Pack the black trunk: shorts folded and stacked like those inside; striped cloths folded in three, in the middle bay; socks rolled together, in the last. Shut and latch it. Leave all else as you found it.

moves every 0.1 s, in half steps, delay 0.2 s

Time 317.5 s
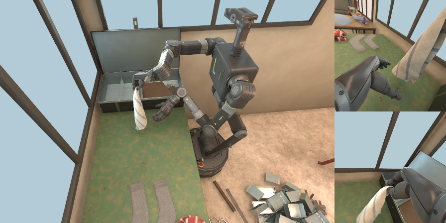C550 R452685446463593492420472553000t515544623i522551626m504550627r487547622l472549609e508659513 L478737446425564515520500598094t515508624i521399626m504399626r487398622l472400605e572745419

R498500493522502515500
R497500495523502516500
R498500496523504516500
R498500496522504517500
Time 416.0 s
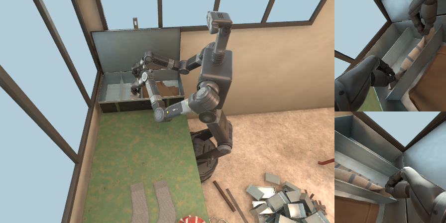C550 R433751558493600500400493507000t516542625i523551626m506550625r487547622l472549610e535728558 L438751509493600502596507471000t518460626i522446627m503450624r487453622l473451609e493724429

R495514496 L496514499500500497500
R495514496500500497500 L495514496
R495516496 L495514496500500497500
R494512498 L495514496
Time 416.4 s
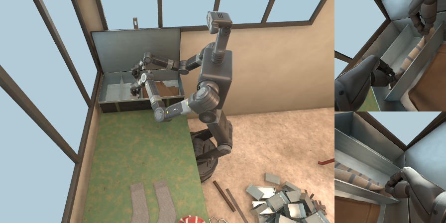C550 R432754558495600500400495506000t516542625i523551626m506550625r487547622l472549610e534728557 L437754509495600501596505471000t518460626i522446627m503450624r487453622l473451609e494725429

R497510498501500498500 L497512498
R497506498 L498508499
hold
R501498498
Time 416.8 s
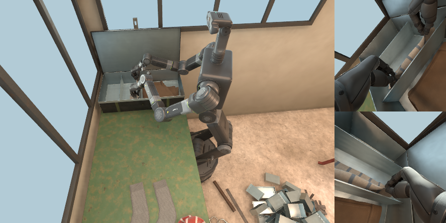C550 R431757558496600500400496506000t516542625i523551626m506550625r487547622l472549610e533728556 L436757509496600501596504471000t518460626i522446627m503450624r487453622l473451609e494725430

hold
hold
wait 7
R500482497499500502500 L500482497e490490497
R497464498500500503500 L500466497500500503500
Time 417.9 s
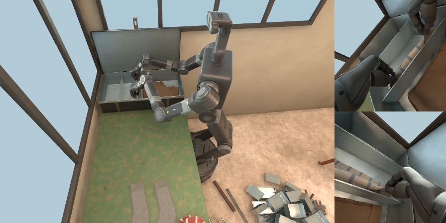C550 R431758558496600501400496506000t516542625i523551626m506550625r487547622l472549610e532728556 L436758509496600501596504471000t518460626i522446627m503450624r487453622l473451609e494725430

R492444497501498506500 L495446496502498504500
R488436496499498507500 L492436497502498507500
R482432496501496508500 L487430497502498507500
R475434496501496508500 L482436496502498507500
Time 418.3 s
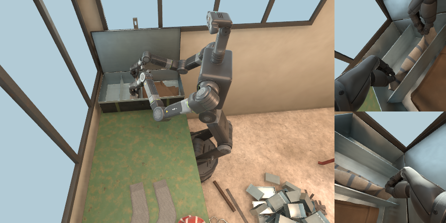C550 R429750558494600500400494506000t516542625i523551626m506550625r487547622l472549610e531726557 L435750508494600502596506472000t518460626i522446627m503450624r487453622l473451609e492723429

R467440494501496508500 L474440494504496508500
R458442492501498508500 L463442491503496510500
R452444490501498508500 L456446491503496510500
R449448490501496508500 L455450492501496508500
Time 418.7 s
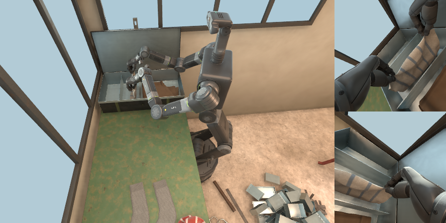C550 R423738557488599500401488503000t516542625i523551626m506550625r487547622l472549610e526722557 L430738508488599503596512475000t518460626i522446627m503450624r487453622l473451609e489719430

R446452490501494508500 L452452493502496507500
R445456492499494507500 L452456493502496507500
R442460490501494506500 L452462493501494506500
R443464491501496506500 L452464493502494504500
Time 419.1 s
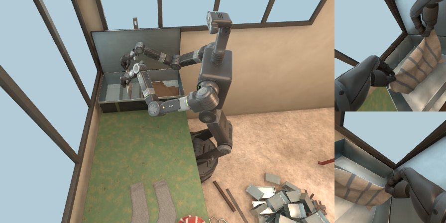C550 R412728556483598500402483500000t516542625i523551626m506550625r487547622l472549610e518714555 L420728507483598504596518477000t518460626i522446627m503450624r487453622l473451609e485713432

R452470490501496506500 L459472493502494504500e482466506
R465480493500496503500 L472480493e483470499
R482488493 L487488494e490480497
Le494490501
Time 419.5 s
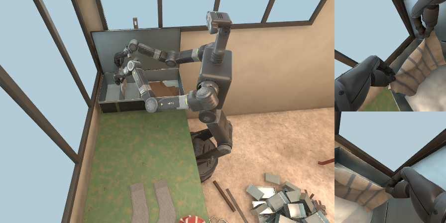C550 R400722554480598499402480497000t516542625i523551626m506550625r487547622l472549610e509703551 L410722506480598504596520481000t517460626i522446627m503450624r487453622l473451609e481706434

hold
hold
hold
hold
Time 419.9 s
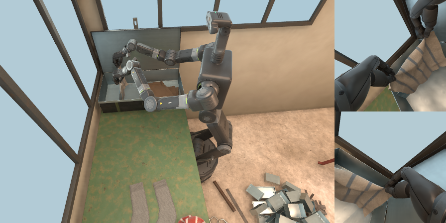C550 R399721554480598499402480496000t516542625i523551626m506550625r487547622l472549610e507700550 L409721506480598504596521481000t517460626i522446627m503450624r487453622l473451609e480704433

hold
hold
hold
hold
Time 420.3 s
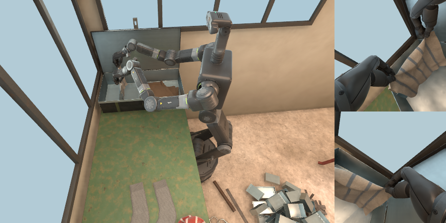C550 R399721554480598499402480496000t516542625i523551626m506550625r487547622l472549610e507700550 L409721506480598504596521481000t517460626i522446627m503450624r487453622l473451609e480704433

hold
hold
R501498498 L502500497
R502508497 L502508497
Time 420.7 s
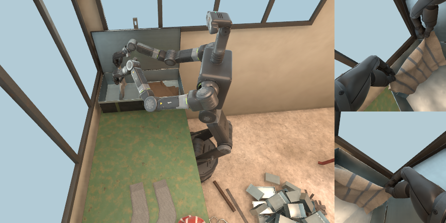C550 R399721554480598499402480496000t516542625i523551626m506550625r487547622l472549610e507700550 L409721506480598504596521481000t517460626i522446627m503450624r487453622l473451609e480704433

R504518498 L502518497
R507530498 L507530498
R513534500 L511534499
R524534499500502497500 L522534502500500497500
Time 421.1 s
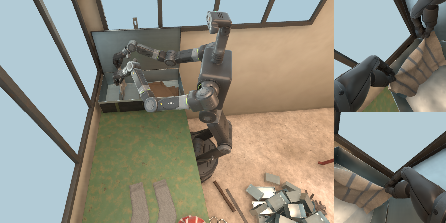C550 R399724554480598499402480496000t516542625i523551626m506550625r487547622l472549610e507701550 L409724506480598504596521481000t517460626i522446627m503450624r487453622l473451609e480705433

R534530502 L530530501498502496500
R542526502501502496500 L537528501499502494500
R545526505501502496500 L538528500499502494500
R540526501499504494500 L537528501499504494500
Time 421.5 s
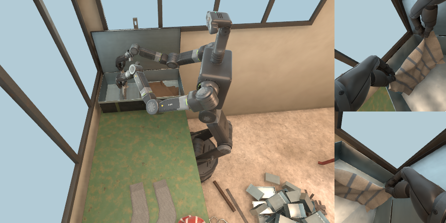C550 R404731555481598499402481497000t516542625i523551626m506550625r487547622l472549610e511707551 L414731506482598503596519480000t517460626i522446627m503450624r487453622l473451609e483709432

R537530501499504494500 L533530501
R536530503499504494500 L530530501498504496500
R537532501501502496500 L530530501499504494500
R537530501501502496500 L530530501499504494500
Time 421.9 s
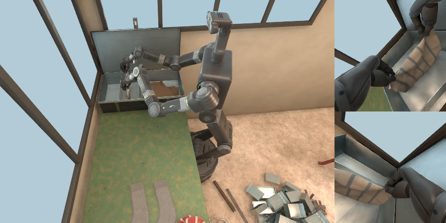C550 R412738556485599500401485499000t516542625i523551626m506550625r487547622l472549610e517714553 L421738507485599503596516479000t518460626i522446627m503450624r487453622l473451609e485714431

R537532501499504494500 L532532502499502494500
R536530503499504494500 L532530502499502494500
R537530501501504493500 L532530502499504494500e508512493
R536528503 L530530501498504496500
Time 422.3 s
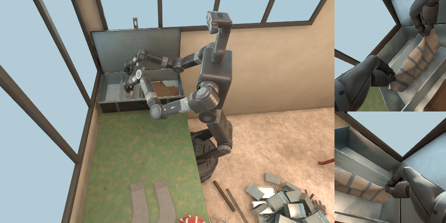C550 R419744557488599500401488502000t516542625i523551626m506550625r487547622l472549610e523720555 L427744508489599503596512476000t518460626i522446627m503450624r487453622l473451609e488718430

R534528502499502494500 L528528500499504494500
R530524501499502494500 L526524500
R521516499 L518514499500502497500
R511508499501502498500 L510508497
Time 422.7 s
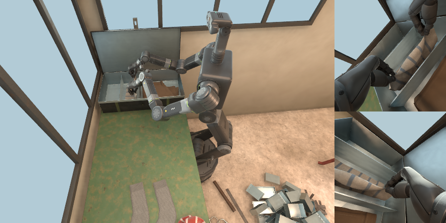C550 R426751557492600500400492504000t516542625i523551626m506550625r487547622l472549610e529725556 L433751508492600502596508474000t518460626i522446627m503450624r487453622l473451609e490721429

R504500498 L504502498
hold
hold
hold
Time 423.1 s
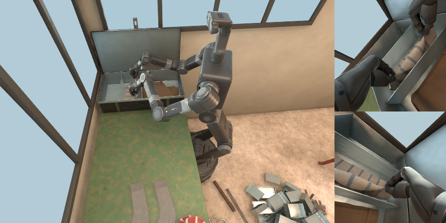C550 R428753558493600501400493505000t516542625i523551626m506550625r487547622l472549610e531726556 L435753508493600502596507473000t518460626i522446627m503450624r487453622l473451609e491722428

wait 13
R501502498501500496500 L500504497498500496500
R501510498500500490500 L497510498497500490500
R498518499500498484500 L493518499497498485500
R496524499499496482500 L493524499495498481500e488478518
R494528498499496479500 L493530499493496479500e481470518
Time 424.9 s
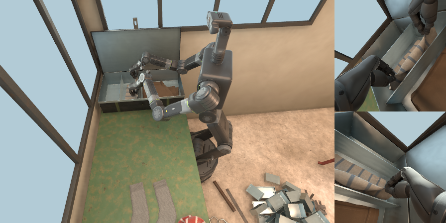C550 R429754558496600501400496505000t516542625i523551626m506550625r487547622l472549610e530726556 L434754508496600501596504473000t518460626i522446627m503450624r487453622l473451609e491722429

R494528498499496479500 L491528498495494481500e479466517
R491524498501494483500 L490526500497494485500e483470518
R487518497502492488500 L488518498499494489500e486474517
R482510496500492497500 L482512496500494497500e487478510
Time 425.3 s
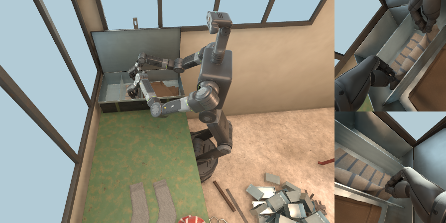C550 R428760558511599500401511502000t516542625i523551626m506550625r487547622l472549610e523721554 L433760509510599497596489476000t517460626i522446626m503450624r487453622l473451609e488717433

R477504497499494504500 L475504496502496504500e485478503
R471502495500494510500 L471502495501496508500e484476500
R469504494501494511500 L469502494503496510500e486476499
R474504494501496511500 L469506494504498511500e487480497
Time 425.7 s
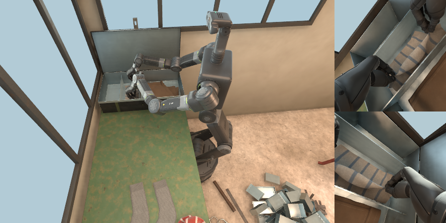C550 R424763558515599500401515497000t516542625i523551626m506550625r487547622l472549610e518716552 L429763509514599497597486480000t517460626i522446626m503451624r487453622l473451609e485712435

R477506497500498513500 L472506493503500512500e490484497
R478506495499498514500 L475508496503500512500e494492501
R480508497499498514500 L477508497503500512500e499498502
R480510497499498514500 L477512494503498515500
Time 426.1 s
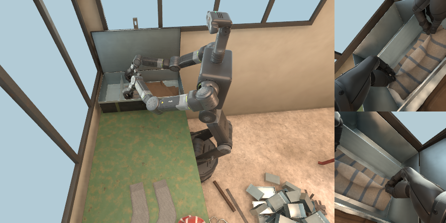C550 R418765557507600500400507494000t516542625i523551626m506550625r487547622l472549610e515714550 L422765508506600499598493481000t517460626i522446627m503451624r487453622l473451609e482708434

R480512497500498516500 L478512495503498515500
R479514494500498516500 L479516494502498514500e505500504
R482518493499498514500 L481516495503498512500e499494507
R485514496498498512500 L485514496503498512500e498492506
